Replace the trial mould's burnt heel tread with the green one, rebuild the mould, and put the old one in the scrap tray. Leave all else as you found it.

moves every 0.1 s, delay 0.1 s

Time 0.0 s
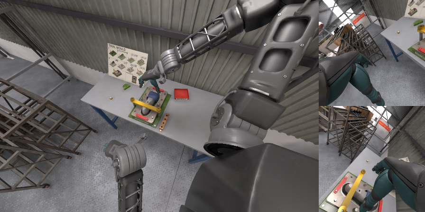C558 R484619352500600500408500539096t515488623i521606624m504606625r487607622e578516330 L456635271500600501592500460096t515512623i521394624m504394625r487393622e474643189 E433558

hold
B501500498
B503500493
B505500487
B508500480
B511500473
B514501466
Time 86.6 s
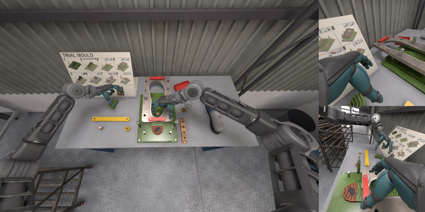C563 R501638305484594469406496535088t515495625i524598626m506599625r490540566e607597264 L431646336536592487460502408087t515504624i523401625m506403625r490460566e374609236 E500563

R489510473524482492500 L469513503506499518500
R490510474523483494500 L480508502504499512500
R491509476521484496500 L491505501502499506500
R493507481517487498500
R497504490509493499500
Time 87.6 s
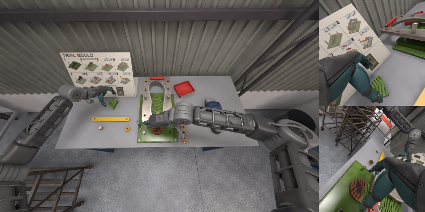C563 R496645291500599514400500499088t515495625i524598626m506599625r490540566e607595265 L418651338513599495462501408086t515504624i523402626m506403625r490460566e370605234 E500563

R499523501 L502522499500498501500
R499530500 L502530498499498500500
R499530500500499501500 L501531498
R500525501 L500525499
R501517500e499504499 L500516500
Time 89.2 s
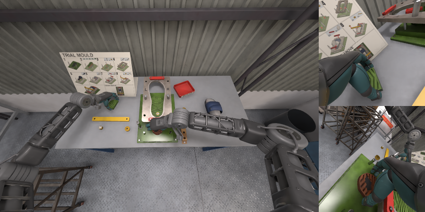C563 R495660292499599514400499498073t515503625i524593625m506589625r490540566e605601263 L419667337513599495464500407070t515496625i523410626m506411625r490460566e373611233 E500563

Rt500504500i500493501m500495500 Lt500501500i500504500m500500499
Rt500499500m500501500 Lt500495500i500501500m500502499
Ri500495500m500501500 Lt501484500i500505500m500506499r500499498
Lt501474498i500509500m500511499r501500497
Ri500495500 Lt501474498i499511500m500512499
Ri500495500 Lt501475497i499513499m500514498r500500497
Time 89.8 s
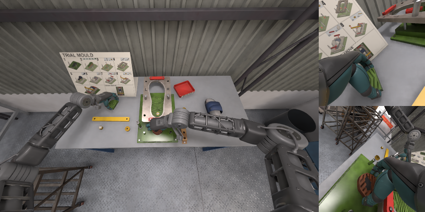C563 R495660292499599514400499498071t515503624i523589625m506588626r490540566e605601263 L419667337513599495464500407065t515493625i524412626m506414625r490460564e373611233 E500563

Ri500495500 Lr500500497
Ri500494500
Ri500494500 Lt502475497r500500497
hold
Ri500494500
Rt500505500i500497500m500498499 Lr500499498
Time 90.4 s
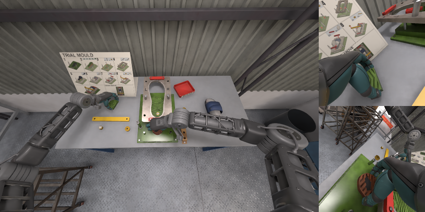C563 R495660292499599514400499498069t515503624i523585625m506588626r490540566e605601263 L419667337513599495464500407064t515493624i524413625m506414625r490460559e373611233 E500563

Rt500515500i500493500m500493499r500501498
Rt501524499i499488500m500489499r500500497
Rt501525498i499486499m500488498 Lr500499499
Rt501525498i499484499m500486498r500500497
Rr500500497
hold
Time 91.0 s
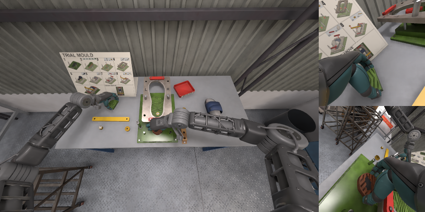C563 R495660292499599514400499498064t515506625i523585625m506587625r490540563e605601263 L419667337513599495464500407064t515493624i524413625m506414625r490458557e373611233 E500563

Rr500501497
R501501500 L500499500
R501497500 L500493500
R501493500r500501497 L502484499500502500500
R500489500 L509475495500514500500
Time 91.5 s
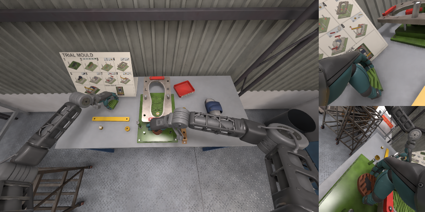C563 R495660292499599514400499498064t515506625i524584625m506586625r490541559e605601263 L419665337513599495464500407064t515493624i524413625m506414625r490458556e373610233 E500563

R500486501 L518469491500528500500
R502475503i499486499r500501499 L526472487500539500500
R507466506 L530478485499546500500
R519471516 L533481483499550499500
R530481527 L534480483499550499500
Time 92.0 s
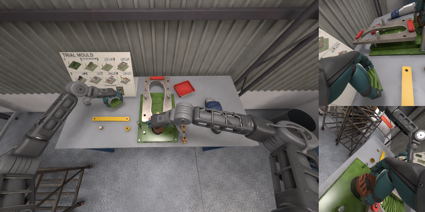C563 R497647294499599514400499498064t515506625i524583626m506586625r490543556e607596264 L431651330506599488415499447064t515493624i524413625m506414625r490458556e375608240 E500563

R537491532 L533481482499550500500
R539497534 L533481482499550500500
R540501535 L533481482499550500500
R541502534e512493491 L533481482499550500500e532487535
R541504534 L533480481499550500500e526474534
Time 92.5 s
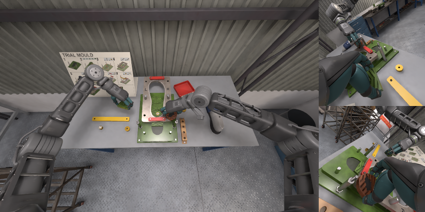C563 R518644312499599514400499498064t515506625i524583626m506586625r490543556e616592258 L448641320494599488407499538064t515493624i524413625m506414625r490458556e389607258 E500563

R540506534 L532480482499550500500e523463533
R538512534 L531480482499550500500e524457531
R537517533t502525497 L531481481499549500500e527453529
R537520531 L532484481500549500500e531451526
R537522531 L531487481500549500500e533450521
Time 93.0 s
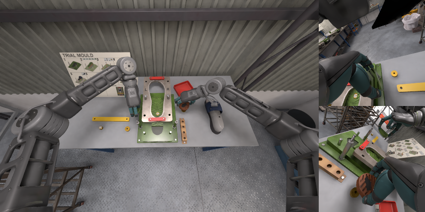C563 R540651330499599513400499498064t515506625i524583626m506586625r490543556e618591256 L464631310486599497476499597064t515493624i524413625m506414625r490458556e403587275 E500563

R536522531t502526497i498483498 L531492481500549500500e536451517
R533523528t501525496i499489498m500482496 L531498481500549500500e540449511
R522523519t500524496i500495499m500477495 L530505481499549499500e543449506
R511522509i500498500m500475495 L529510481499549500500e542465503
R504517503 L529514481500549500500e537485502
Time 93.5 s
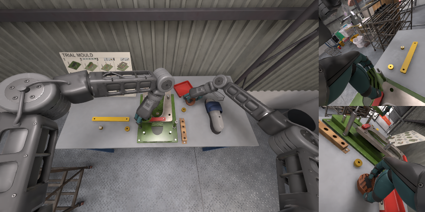C563 R556663343499599513400499498049t516513624i523567624m506588626r490543556e613596259 L481630300489599509564500577064t515493624i524413625m506414625r490458556e424560283 E500563

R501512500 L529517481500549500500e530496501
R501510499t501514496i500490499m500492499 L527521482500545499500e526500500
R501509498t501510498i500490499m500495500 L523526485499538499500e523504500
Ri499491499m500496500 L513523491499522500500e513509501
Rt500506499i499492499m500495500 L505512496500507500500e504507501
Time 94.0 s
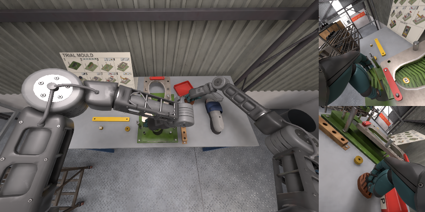C563 R555665344498599514400498498002t517542619i523559622m506560622r490543556e611598260 L495641291499599514600500506064t515493624i524413625m506414625r490458556e441557283 E500563

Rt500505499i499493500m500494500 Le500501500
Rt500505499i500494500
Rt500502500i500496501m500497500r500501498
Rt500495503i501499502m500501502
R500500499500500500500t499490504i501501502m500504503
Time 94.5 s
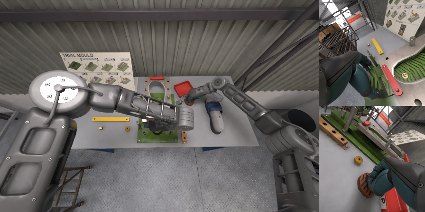C563 R555665344498599514400498498000t516544620i522554623m506554622r490543555e611598260 L496643291499599514600500504064t515493624i524413625m506414625r490458556e442558283 E500563

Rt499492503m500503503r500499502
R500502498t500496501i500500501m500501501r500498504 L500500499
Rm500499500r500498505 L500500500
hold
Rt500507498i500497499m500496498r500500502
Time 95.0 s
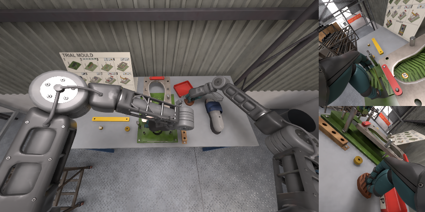C563 R555665344497599514400498498004t516536623i523552624m506557625r490542558e611598260 L496643291499599514600500504064t515493624i524413625m506414625r490458556e442558283 E500563

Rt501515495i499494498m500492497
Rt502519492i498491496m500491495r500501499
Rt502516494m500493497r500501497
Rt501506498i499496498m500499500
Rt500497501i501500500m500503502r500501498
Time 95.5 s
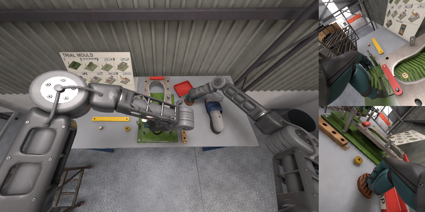C563 R555665344497599514400498498000t515544621i522551624m506551622r490543558e611598260 L496643291499599514600500504064t515493624i524413625m506414625r490458556e442558283 E500563

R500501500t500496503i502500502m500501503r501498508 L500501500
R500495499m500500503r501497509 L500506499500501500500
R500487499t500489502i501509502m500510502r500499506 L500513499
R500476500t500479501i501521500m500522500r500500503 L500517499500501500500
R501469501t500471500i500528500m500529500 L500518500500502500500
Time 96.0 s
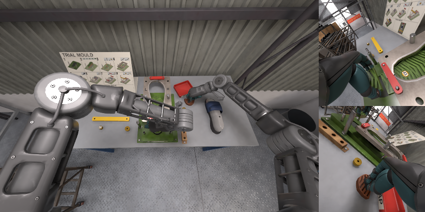C563 R555661344498599514400498498005t515536624i524555626m506557626r490541565e612597260 L496647291499599514600500503064t515493624i524413625m506414625r490458556e443560284 E500563

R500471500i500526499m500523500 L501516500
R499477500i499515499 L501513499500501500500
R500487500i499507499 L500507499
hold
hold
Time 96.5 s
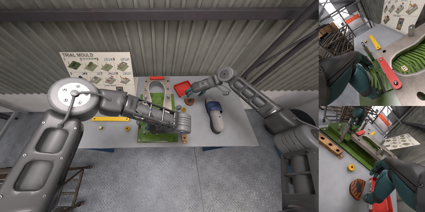C563 R555649344498599514400498498059t515510624i524584625m506584626r490541566e614592260 L496654290500599514600500501064t515493624i524413625m506414625r490458556e444564284 E500563

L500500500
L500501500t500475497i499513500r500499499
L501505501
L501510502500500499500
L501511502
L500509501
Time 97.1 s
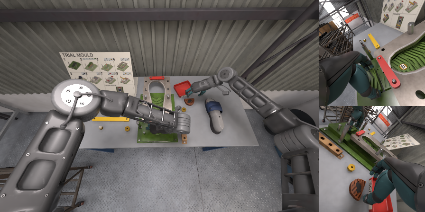C563 R555649344498599514400498498060t515509624i524584625m506584626r490541566e614592260 L496657291501599514600499501064t514493624i524413625m506414625r490457556e444566284 E500563

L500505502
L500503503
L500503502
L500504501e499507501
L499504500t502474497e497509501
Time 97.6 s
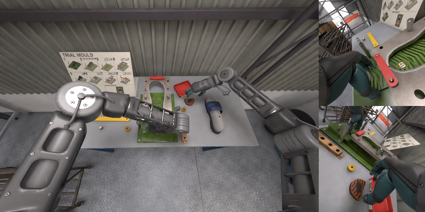C563 R555649344498599514400498498060t515509624i524584625m506584626r490541566e614592260 L496660292501599514600499501064t514493624i524413625m506414625r490457556e445568284 E500563

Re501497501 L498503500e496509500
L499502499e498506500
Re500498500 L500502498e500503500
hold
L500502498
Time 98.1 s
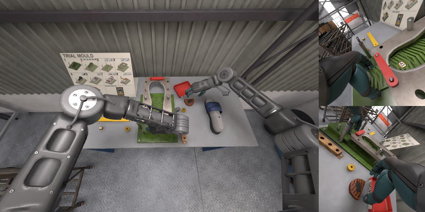C563 R555650344498599514400498498060t515509624i524584625m506584626r490541566e614592260 L496660291500599514600500501064t515493624i524413626m506415624r490457556e444571284 E500563

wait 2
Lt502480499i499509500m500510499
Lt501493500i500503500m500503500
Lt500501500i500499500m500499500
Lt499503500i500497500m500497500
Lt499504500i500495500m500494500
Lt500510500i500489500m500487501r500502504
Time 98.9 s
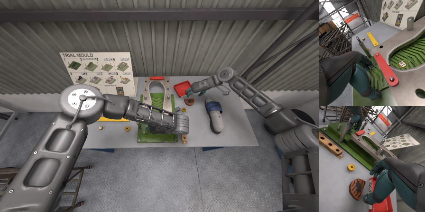C563 R555649344498599514400498498060t515509624i524584625m506584626r490541566e615592260 L496660291500599514600500501068t515496624i524412626m507414624r490457556e444571284 E500563

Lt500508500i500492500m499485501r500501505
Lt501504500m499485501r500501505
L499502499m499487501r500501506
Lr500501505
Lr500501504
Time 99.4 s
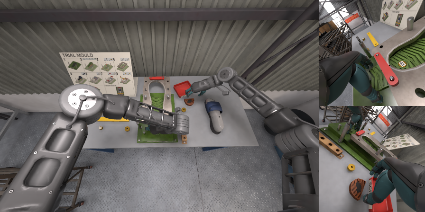C563 R555649344498599514400498498060t515509624i524584625m506584626r490541566e614592260 L496660291500599514600500501087t515504625i524402626m506401625r490459561e444571284 E500563

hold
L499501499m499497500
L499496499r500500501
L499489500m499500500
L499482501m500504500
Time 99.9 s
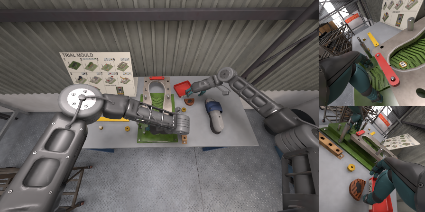C563 R555649344498599514400498498060t515509624i524584625m506584626r490541566e615591260 L496659291500599514600500501089t515504625i524402626m505396625r490460566e444571284 E500563

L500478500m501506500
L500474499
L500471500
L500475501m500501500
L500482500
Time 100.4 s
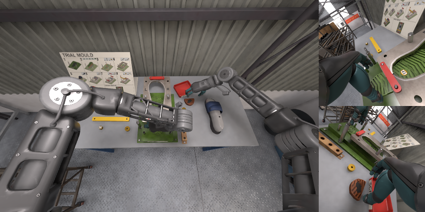C563 R555649344498599514400498498060t515509624i524584625m506584626r490541566e615591260 L496645291501599514600499501086t515504625i524402626m506402625r490459566e440564284 E500563

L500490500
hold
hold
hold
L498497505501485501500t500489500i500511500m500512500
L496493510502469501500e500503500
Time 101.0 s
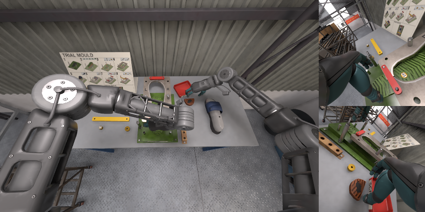C563 R555649344498599514400498498060t515509624i524584625m506584626r490541566e615591260 L496642291501599514600499501086t515504625i524402626m506402625r490459566e439562284 E500563

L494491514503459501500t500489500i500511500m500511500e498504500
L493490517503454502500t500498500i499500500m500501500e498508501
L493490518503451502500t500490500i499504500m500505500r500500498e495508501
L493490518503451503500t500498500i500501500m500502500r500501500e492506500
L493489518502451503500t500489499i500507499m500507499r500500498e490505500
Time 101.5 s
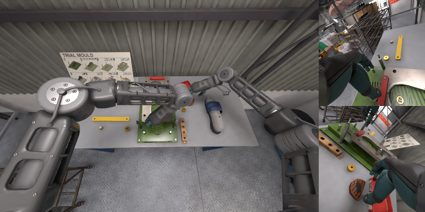C563 R555649344498599514400498498060t515509624i524584625m506584626r490541566e615591260 L493637299487598514571499570063t515492625i523413626m506414625r490459566e438565284 E500563

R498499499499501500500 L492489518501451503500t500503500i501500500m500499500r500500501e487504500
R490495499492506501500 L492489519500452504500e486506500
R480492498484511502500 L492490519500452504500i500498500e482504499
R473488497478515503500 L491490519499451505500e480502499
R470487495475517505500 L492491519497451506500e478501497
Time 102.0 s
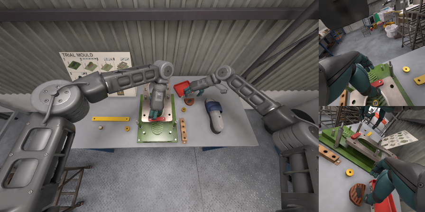C563 R551647343497600502400497507060t515509624i524584625m506584626r490541566e612591263 L488631308474597496486500599059t515490625i524416626m506416625r490460566e431567284 E500563

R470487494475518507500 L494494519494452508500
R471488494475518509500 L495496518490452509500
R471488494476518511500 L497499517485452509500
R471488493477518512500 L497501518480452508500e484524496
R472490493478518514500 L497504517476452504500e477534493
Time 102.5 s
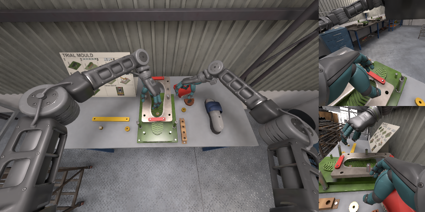C563 R534640339476589461409494541060t515509624i524584625m506584626r490541566e603592268 L486627317480588458413503548060t515491625i523416625m506416625r490460566e422572283 E500563

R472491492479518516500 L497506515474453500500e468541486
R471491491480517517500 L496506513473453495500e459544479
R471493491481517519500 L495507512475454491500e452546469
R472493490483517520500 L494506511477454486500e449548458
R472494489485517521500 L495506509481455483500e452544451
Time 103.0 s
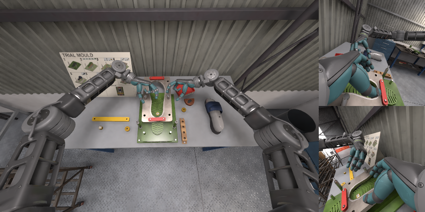C563 R517633334438556445430492571060t515509624i524585625m506584626r490541566e604601264 L486628324537556426409507460060t515491625i523416625m506415625r490460566e404593274 E500563

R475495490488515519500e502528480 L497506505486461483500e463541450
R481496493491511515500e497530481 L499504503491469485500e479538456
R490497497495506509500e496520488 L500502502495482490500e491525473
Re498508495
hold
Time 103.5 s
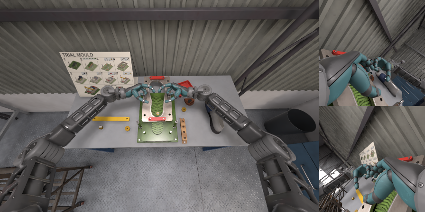C563 R504629330414523454451490587060t515509624i524585625m506584626r490541566e605614255 L486629329587523456453510412060t515491625i523416625m506415625r490460566e388613252 E500563

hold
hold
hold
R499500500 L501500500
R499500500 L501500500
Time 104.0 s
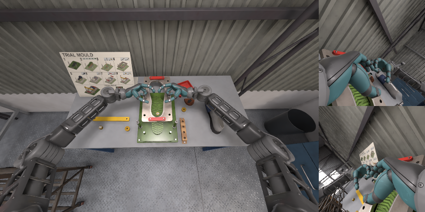C563 R504629330414522454451490587060t515509624i524585625m506584626r490541566e605614255 L486629329587522456453510412060t515491625i523416625m506415625r490460566e388613252 E500563

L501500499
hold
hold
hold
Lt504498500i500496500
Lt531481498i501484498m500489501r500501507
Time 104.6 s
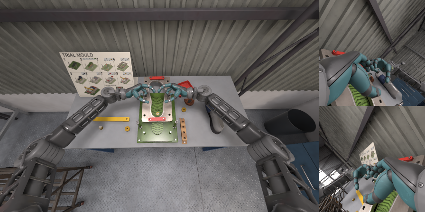C563 R504629330414523454451490587060t515509624i524585625m506584626r490541566e604614255 L487629329587522456453510412060t515491625i523416625m506415625r490460566e388613251 E500563

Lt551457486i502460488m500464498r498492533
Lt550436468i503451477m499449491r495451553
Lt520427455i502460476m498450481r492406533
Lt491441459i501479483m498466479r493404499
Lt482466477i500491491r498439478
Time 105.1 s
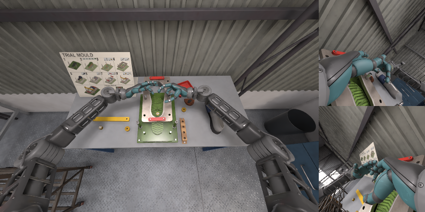C563 R504629330414523454451490587060t515509624i524585625m506584626r490541566e604614255 L487629329587522456453510412042t575418588i526363603m505360614r483395621e388613251 E500563

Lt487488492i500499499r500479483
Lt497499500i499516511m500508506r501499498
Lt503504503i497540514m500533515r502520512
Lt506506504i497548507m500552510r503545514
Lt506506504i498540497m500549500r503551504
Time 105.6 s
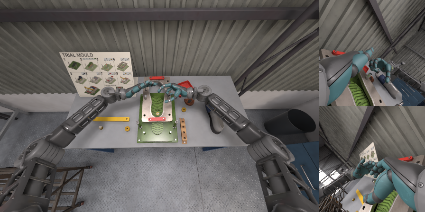C563 R504629330414523454451490587060t515509624i524585625m506584626r490541566e604614255 L487629329587522456453510412006t559399576i524386612m504370617r483369608e388613251 E500563

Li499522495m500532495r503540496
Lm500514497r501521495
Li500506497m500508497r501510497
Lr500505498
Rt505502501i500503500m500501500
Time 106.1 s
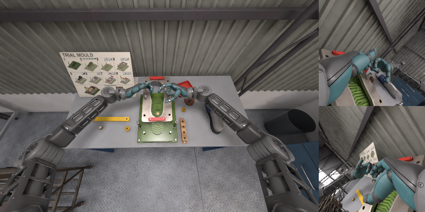C563 R504629330414523454451490587060t515509624i524585625m506584626r490541566e604614255 L487629329587522456453510412000t564404579i523418606m504414612r487420607e388613251 E500563

Rt531519499i501516498m500511501r500499507 Lr500501499
Rt551543486i502537490m500534499r498508534
Rt550564468i502546480m499553488r495549553
Rt520572455i502538478m498554478r492594532
Rt489559460m498536478r494596499
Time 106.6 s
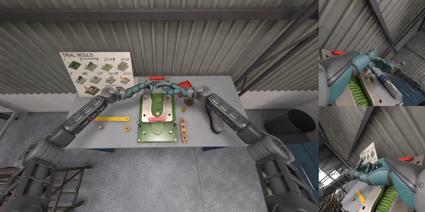C563 R504629330414523454451490587054t571557606i526626613m506627621r487562613e604614255 L487629329587522456453510412000t564404579i523420605m504415611r487422606e388613251 E500563

Rt482534476i500509492r497561478
Rt493511491i500501499m499504496r500519485
Rt498502499i499484509m500491507r500501498
Rt504498501i498460512m500466516r502480512
Rt504495504i497449504m501444511r503456514
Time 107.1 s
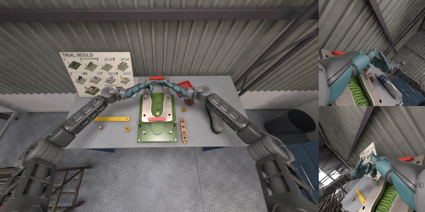C563 R504629330414523454451490587021t559602575i526630607m504646609r483641601e604614255 L487629329587522456453510412000t564404579i523420605m504415611r487422606e388613251 E500563

Rt504494505i498459495m500447501r504446504
Rt504496503i499480494m500468494r503456494
Ri500493496r501478492
Rt501499500i500498498m500494496
Rt500499501
